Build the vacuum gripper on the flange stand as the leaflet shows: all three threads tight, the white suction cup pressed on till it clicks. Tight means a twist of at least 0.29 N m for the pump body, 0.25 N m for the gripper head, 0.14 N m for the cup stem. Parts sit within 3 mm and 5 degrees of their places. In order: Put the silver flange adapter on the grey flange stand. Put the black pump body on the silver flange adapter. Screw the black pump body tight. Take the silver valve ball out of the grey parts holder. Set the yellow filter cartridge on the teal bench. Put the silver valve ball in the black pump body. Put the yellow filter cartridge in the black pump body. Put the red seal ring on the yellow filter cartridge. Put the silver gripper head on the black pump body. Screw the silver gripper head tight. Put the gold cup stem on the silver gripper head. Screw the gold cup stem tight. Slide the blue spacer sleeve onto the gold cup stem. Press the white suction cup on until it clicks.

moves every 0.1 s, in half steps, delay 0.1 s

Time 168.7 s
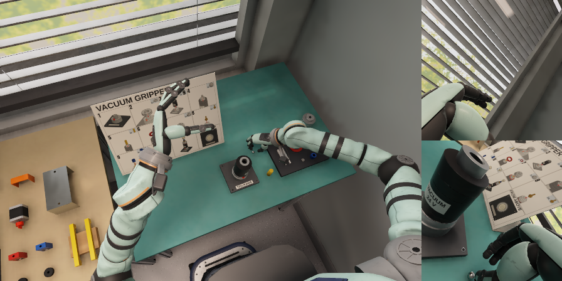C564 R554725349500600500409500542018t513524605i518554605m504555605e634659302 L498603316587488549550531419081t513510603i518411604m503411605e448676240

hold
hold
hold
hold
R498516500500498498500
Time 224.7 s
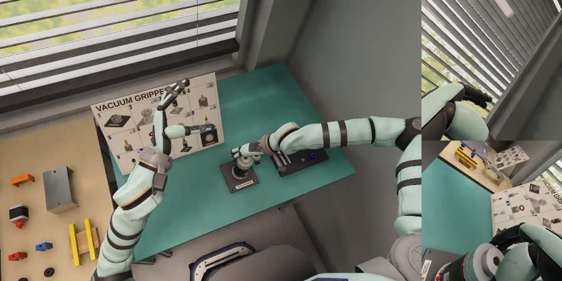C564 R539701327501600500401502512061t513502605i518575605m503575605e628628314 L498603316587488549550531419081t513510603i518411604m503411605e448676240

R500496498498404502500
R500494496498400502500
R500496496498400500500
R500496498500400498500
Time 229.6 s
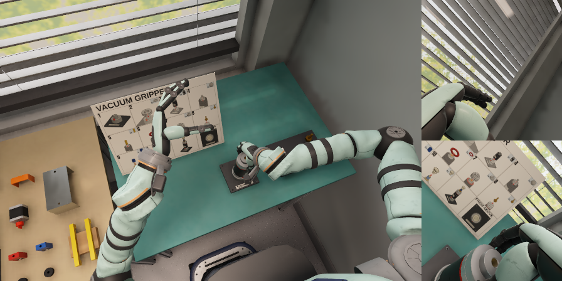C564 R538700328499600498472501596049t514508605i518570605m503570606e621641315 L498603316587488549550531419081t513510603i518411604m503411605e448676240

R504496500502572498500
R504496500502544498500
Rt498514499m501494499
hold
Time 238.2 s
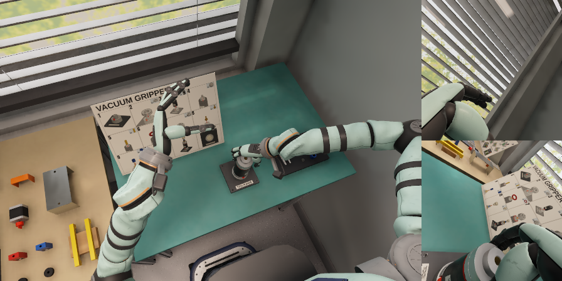C564 R539701327502600499404502528061t513502605i518575606m503575605e628629314 L498603316587488549550531419081t513510603i518411604m503411605e448676240

R500494500500410502500t499501500
R502494496498402502500
R500496496498398502500
R500498496500398502500
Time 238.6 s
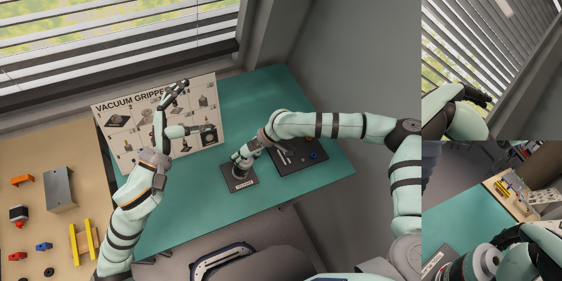C564 R539701327502600500408501461061t513503604i518576606m503576605e623633315 L498603316587488549550531419081t513510603i518411604m503411605e448676240

R498496498500398500500
R498496498500398498500
R500496498502400498500
R502496500502400500500
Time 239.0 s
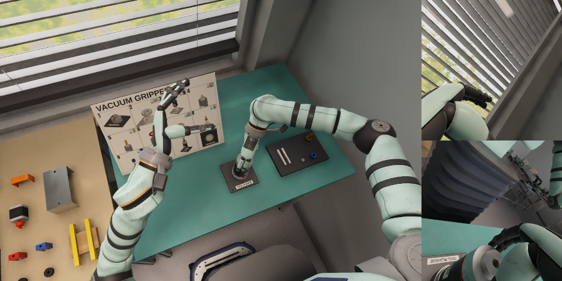C564 R539701327500600499462499407061t512503604i518576606m503576605e607639318 L498603316587488549550531419081t513510603i518411604m503411605e448676240

R502496500502400500500
R502498500502398498500e422488494
R500496500504398498500
R500496500504406498500e452486492
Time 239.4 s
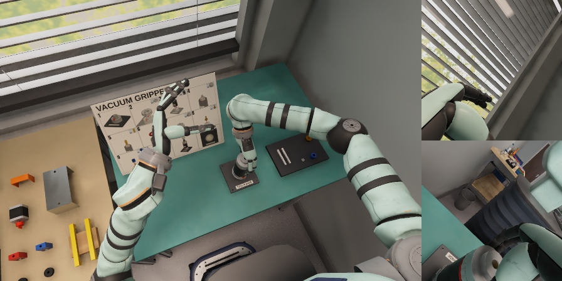C564 R539701328499600499528500404061t512503604i518576606m503576605e590638318 L498603316587488549550531419081t513510603i518411604m503411605e448676240

R502496500504420498500
R502496500502442498500
R502498500502472500500
hold
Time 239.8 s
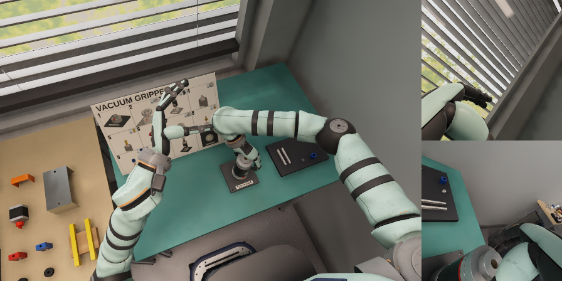C564 R539701328500600500583500445061t512503604i518576606m503576605e583636317 L498603316587488548550531419081t513510603i518411604m503411605e448676240

hold
hold
Rt500505500i500496500m500495500
hold
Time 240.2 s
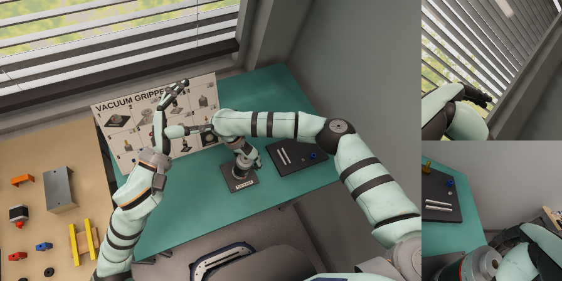C564 R539701328500600501585501447060t512503604i518576606m503576605e583636317 L498603316587488549550531419081t513510603i518411604m503411605e448676240

Rt500505500i500496500m500495500
R502496498t500499500i500496500m500495500
Rt500499500i500496500m500495500
Ri500496500m500501500
Rt500510500i500496500m500498500
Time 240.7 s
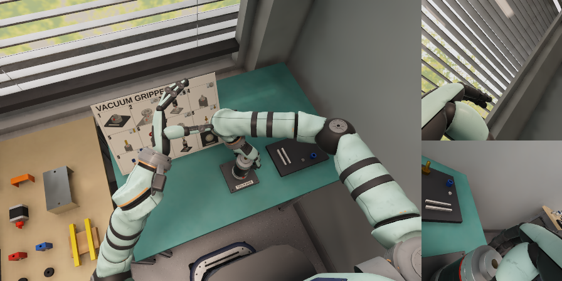C564 R539701328500600501585501447053t513505604i518570606m503570605e583636317 L498603316587488548550531419081t513510603i518411604m503411605e448676240

Rt501521498i499490499m500494499
Rt502530495i499484497m500490498
hold
R502496498500510500500t502529495i499481497m501488498
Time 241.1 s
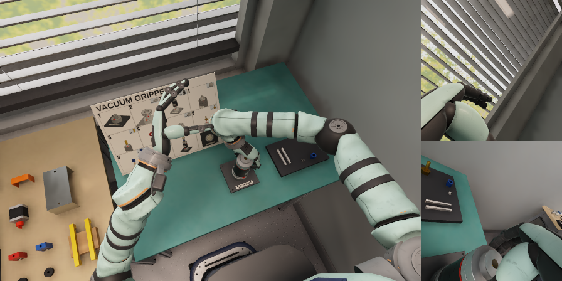C564 R539701328500600501585501447049t513508604i518569605m503569605e583636317 L498603316587488549550531419081t513510603i518411604m503411605e448676240

R502496496500530500500
R502496496500554500500t502529494
R502498496500580500500
R502498498500598500500
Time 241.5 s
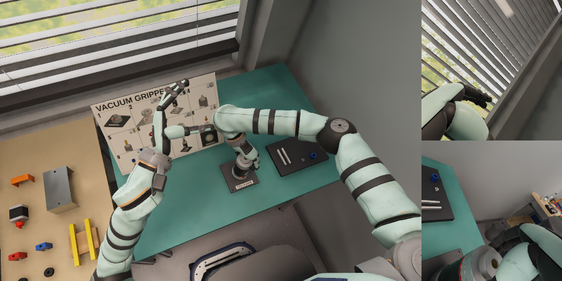C564 R539701328500600501571500429049t513507605i518568605m503569605e584636317 L498603316587488548550531419081t513510603i518411604m503411605e448676240

R502496498500602500500
R502498496500602500500
R502498498500602502500e578504504
R502496498500602502500
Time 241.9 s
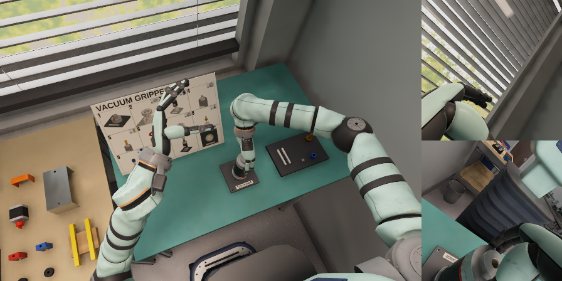C564 R539701327501600501501501400049t512508605i518569606m503569606e596637318 L498603316587488548550531419081t513510603i518411604m503411605e448676240

R500498498500602502500
R500498500500602502500e584492490
R502498500500602502500
R502498500500600500500
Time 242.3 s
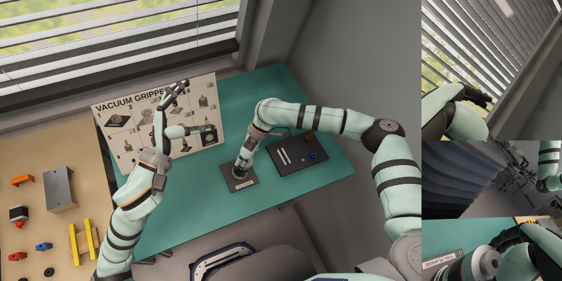C564 R539701327501600500430501429049t513508605i518569606m503569606e615636317 L498603316587488548550532419081t513510603i518411604m503411605e448676240

R502498502502600500500
R502498502502594500500
R502498498500584502500
R502498496500576502500e520520491
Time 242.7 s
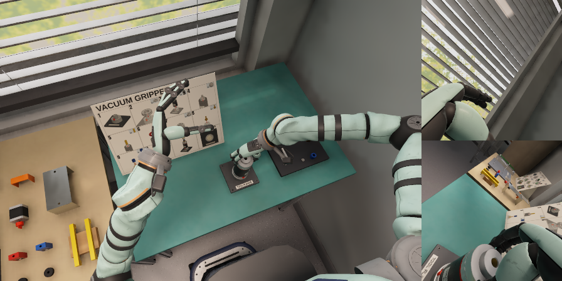C564 R538701327502600500400502497049t514508605i518569606m504569606e625627315 L498603316587488548550532419081t513510603i518411604m503411605e448676240

R502498498500582500500e519562487
R502498500502594500500
R502498502504586500500
R502496502504566500500t506528495m500487497
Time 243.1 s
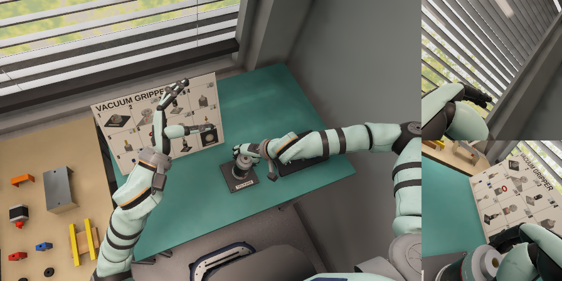C564 R538701327500600498419501558049t510509604i519569606m504570606e628635313 L498603316587488548550531419081t513510603i518411604m503411605e448676240

R502496502502552500500
R502496502500546500500t512528495m499487497
R502496500500546498500
R504496500502548498500t516529494
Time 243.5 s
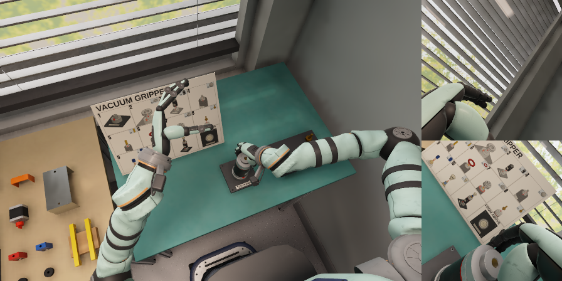C564 R538701328499600499450500587048t504508604i520568606m505569605e623641314 L498603316587488549550531419081t513510603i518411604m503411605e448676240

R502496498502536500500t518529494m499489497
R498496494500516500500t519529494m500492498
R496496494500506498500
R494496494t520529494i497481496
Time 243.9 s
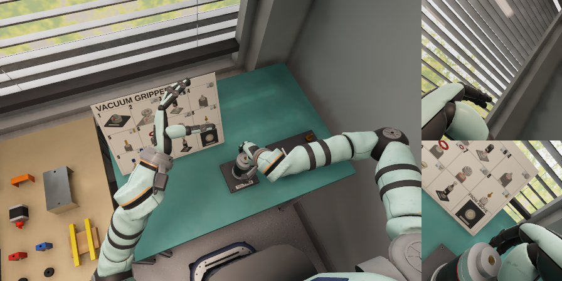C564 R539701328499600500472500596045t504510604i520568606m503566605e619643314 L499603316587488548550531419081t513510603i518411604m503411605e448676240

Rt518528494
Rt510513499i498491499m500496499
R494496494498506500500t499500500i500500501m499500500
Rt500499500i500501500m500501500
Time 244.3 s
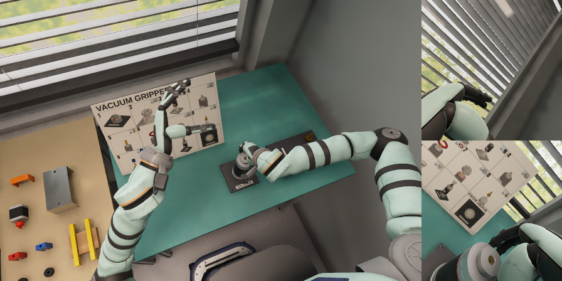C564 R539701328500600500473500596046t504509603i520569606m503567605e619643315 L499603316587488548550531419081t513510603i518411604m503411605e448676240

R494494494t501499500i500501500m500502500
R496482494t502499500i500502500m501502500
R498466496t502498500i500503500m500503500
R500458498t505492500i499508499m501509500
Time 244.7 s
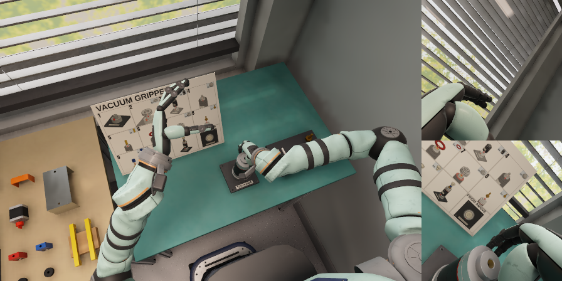C564 R538698328500600499475501597052t503506603i520571606m503570605e618642315 L498603316587488549550531419081t513510603i518411604m503411605e448676240

R502458498t507491501i499509499m500510500
R502472496t506495501i499505500m500506500
R500486498t504499501m500502500
Rt503501500i499500500
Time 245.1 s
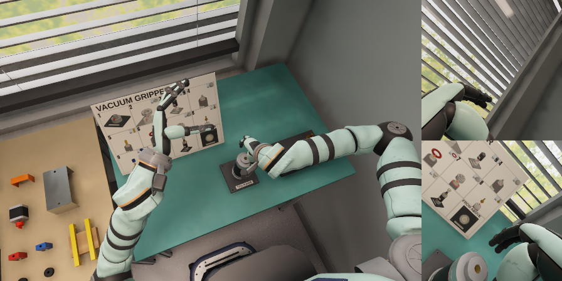C564 R538692328500600499475501597068t510498604i519579605m503579605e618638316 L498603316587488548550531419081t513510603i518411604m503411605e448676240

hold
Rm500499500
R514494503500498500500t501506500i500495500m500494500
R535486514500492500500t500511500i500489500m500488500
R557482527500486500500t500513500i500488500m500488500
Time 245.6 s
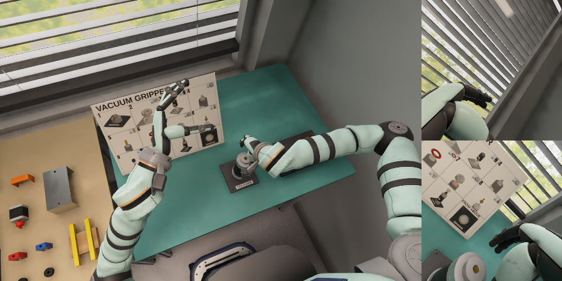C564 R539691329500600499474501597065t512501604i518578605m503577605e620637316 L498603316587488548550531419081t513510603i518411604m503411605e448676240

R580480538500484500500t500506500i500493500m500496500
R590486544500482500500t501508500i500496500m500498500e598462459
R592494544500480500500t500501500m500497500e588462454
R590502544500480500500m500499500e580466450
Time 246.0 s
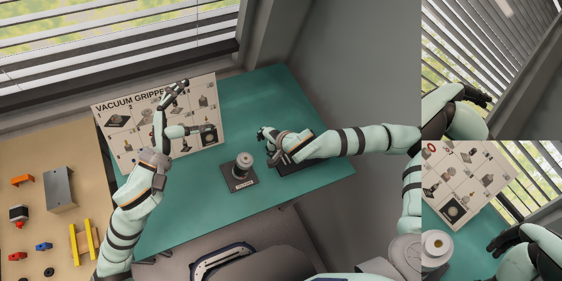C564 R556688337500600499463501593043t513512604i518567605m503568605e638630309 L498603316587488548550531419081t513510603i518411604m503411605e448676240

R588510544500480500500t500510499i500491499m500495499
R588516544500480500500t500502500i500498500m500498500
R588524544502480500500t501508499i500495499m500496499
R584530542502480500500t500497500i500502500m500500501
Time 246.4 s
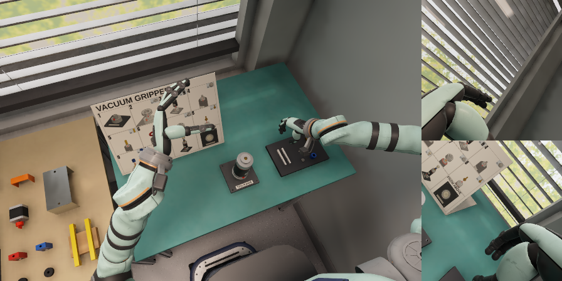C564 R576691347500600499448501586032t513518604i518561605m503563605e653624298 L498603316587488548550531419081t513510603i518411604m503411605e448676240

R582536540500480500500i500502500
R580542540500480500500
R578548538500480500500
R572556535502480500500
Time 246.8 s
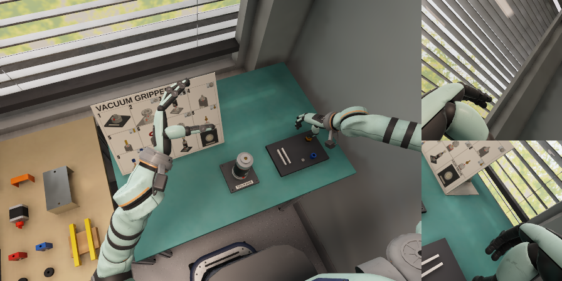C564 R595699356500600499436501577035t513516604i518563605m503563606e657623293 L499603316587488549550531419081t513510603i518411604m503411605e448676240

R564562533502480500500
R553558526502482500500
R535544514502488500500
R518526505502492498500
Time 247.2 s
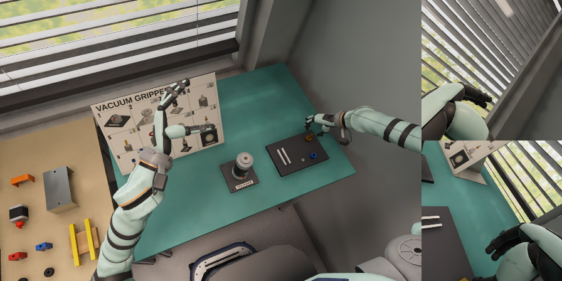C564 R610713364499600499425500567035t513515604i518563605m503563606e657633293 L499603316587488549550531419081t513510603i518411604m503411605e448676240

hold
hold
hold
hold
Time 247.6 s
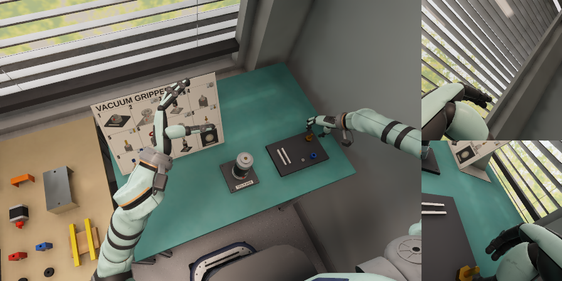C564 R612717365500600499423500564036t513515604i518563605m503563606e656637293 L498603316587488548550531419081t513510603i518411604m503411605e448676240

hold
hold
R498496498
hold
hold
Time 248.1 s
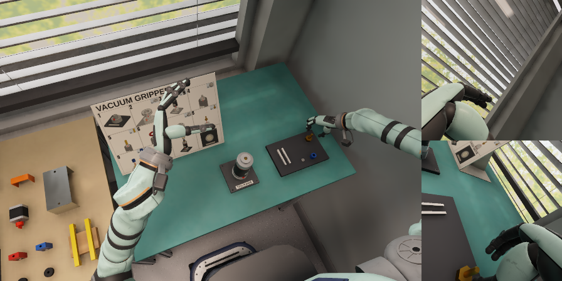C564 R612717365500600499423500564036t513515604i518563605m503563606e656637293 L499603316587488548550531419081t513510603i518411604m503411605e448676240

R496516498
R496536498502498500500
R498542496
R498540498
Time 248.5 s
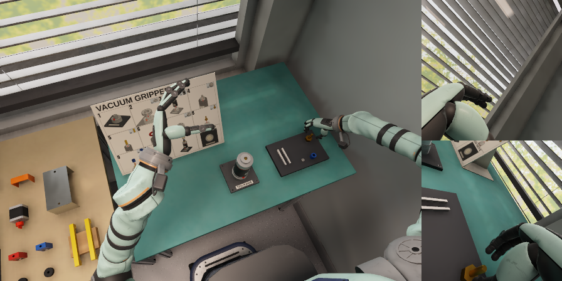C564 R612723365500600500423500563036t513515604i518563605m503563606e655640294 L498603316587488549550531419081t513510603i518411604m503411605e448676240

R500538498
R500530496
R498514496
hold
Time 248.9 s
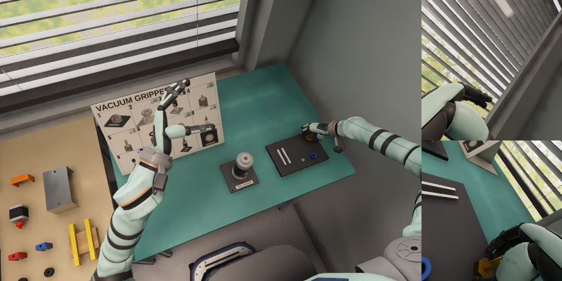C564 R612731365500600500423500563036t513515604i518563605m503563606e652647294 L499603316587488549550531419081t513510603i518411604m503411605e448676240

hold
R500496498t500502500i500498500m500496499
Rt500505500i500496500m500494499
hold
Ri500496500m500495500
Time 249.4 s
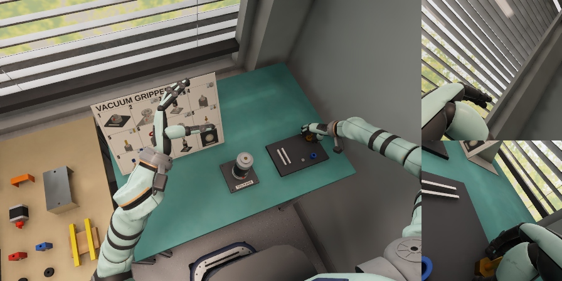C564 R612731365500600500423500563031t513517604i518561605m503560605e652648294 L499603316587488549550531419081t513510603i518411604m503411605e448676240

Rt500503500i500496500m500496500
Ri500496500m500496500
Rt500503500i500496500m500495500
Rt500498500i500496500m500501500
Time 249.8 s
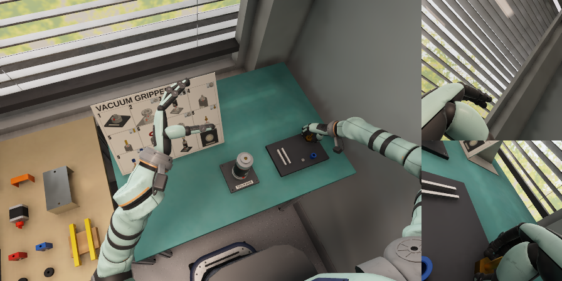C564 R612731365500600500423500563023t513521604i518557605m503555605e652648294 L499603316587488549550531419081t513510603i518411604m503411605e448676240

Ri500496500
Rt500503500i500499500m500498500
Rt500509499i500497499m500496499
hold
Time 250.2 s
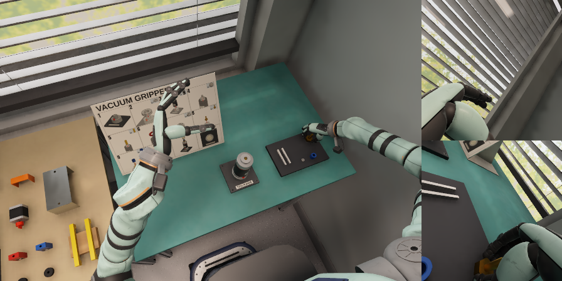C564 R612731365500600500423500563023t513519604i518554605m503555605e652648294 L498603316587488549550531419081t513510603i518411604m503411605e448676240

R498494496t500506499
R498478496500498500500t500507499i499496499m501497499
R494460496500492500500t500508498i499495498m501496499
R488444491500480500500e508468504
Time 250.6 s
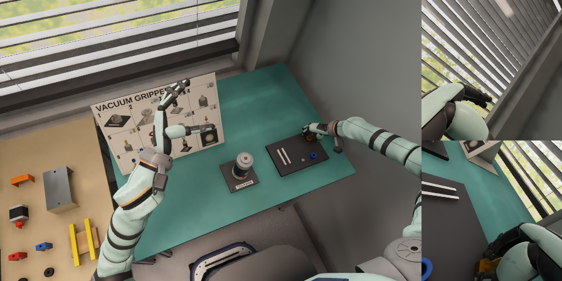C564 R612729365500600500422500563020t513521605i518554605m503554605e653647294 L499603316587488548550531419081t513510603i518411604m503411605e448676240

R479436487500470500500t501510498i500494499m500495499
R471436483500464500500t501511497i500493498
R467440481500462500500t501513497i500492498m500494498
R461442480500464500500t501514496i500491497
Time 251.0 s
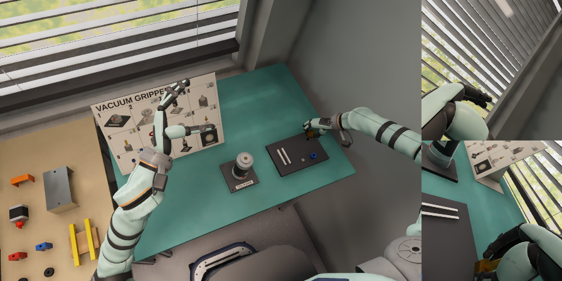C564 R608717362500600500411500545019t513522604i518554605m504554606e654640294 L499603316587488548550531419081t513510603i518411604m503411605e448676240

R457446476500464500500
R453448474500462502500
R451454472498462500500i499494498m500493497
R449458472498464500500
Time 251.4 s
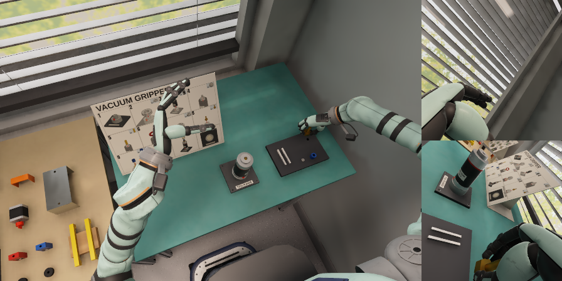C564 R598706358500600501402500519017t514523604i518552605m503553606e654636296 L499603316587488549550531419081t513510603i518411604m503411605e448676240

R447460472500464500500
R447462470500464500500
R444464469498464500500e475490523
R444468469498464502500t499512496
